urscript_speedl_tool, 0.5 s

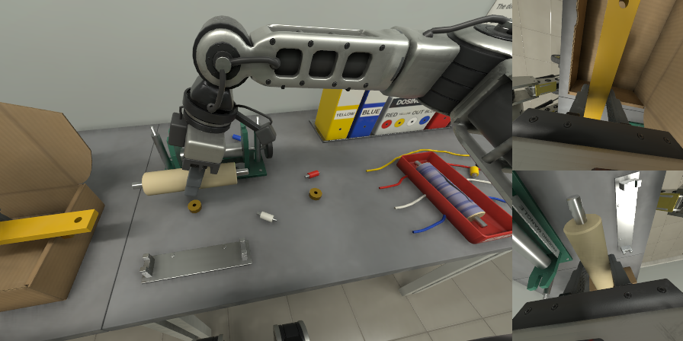R -111 265 235, -36 93 -7, 17 -1 -98, 39. L -377 271 134, 0 100 0, -17 0 99, 32. Base. Head -8 46. Camera 403, 0 72 69, 100 0 0

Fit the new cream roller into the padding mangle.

speedl(in_tool([0.007, -0.226, -0.081, 0.00, 0.00, 0.00]), a=5) # right
rq_move(199) # right
speedl(in_tool([0.000, 0.000, 0.000, 0.00, 0.00, 0.00]), a=5) # left
rq_move(218) # left
set_base([0.000, 0.000, 0.000])
set_head([0.00, 0.00])
